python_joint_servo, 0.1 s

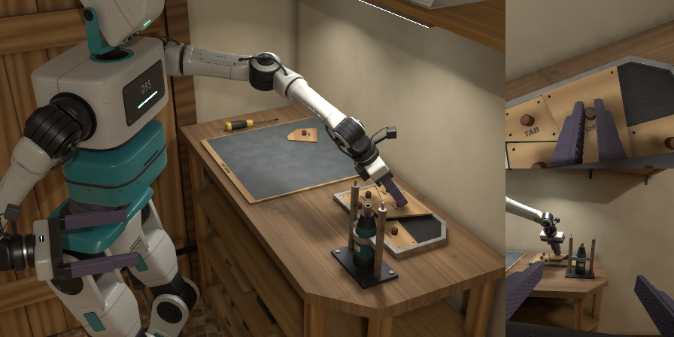R joints -39 10 72 128 -53 82 -60, 264 -365 248, 81 58 -7, 58 -81 -6, 128. L joints 85 13 -110 45 -114 56 74, 743 220 53, 52 25 -82, 44 -90 1, 15. Torso joints 365. Camera 802 -1203 925, -27 83 -49, 95 30 -3
right.servo_j([-0.684, 0.177, 1.261, 2.242, -0.922, 1.435, -1.054])
right.gripper.move(0.128)
left.servo_j([1.481, 0.219, -1.918, 0.790, -1.993, 0.981, 1.298])
left.gripper.move(0.015)
torso.move(0.365)

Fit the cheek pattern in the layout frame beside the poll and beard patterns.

left.servo_j([1.480, 0.215, -1.920, 0.783, -1.994, 0.983, 1.294])
left.gripper.move(0.000)
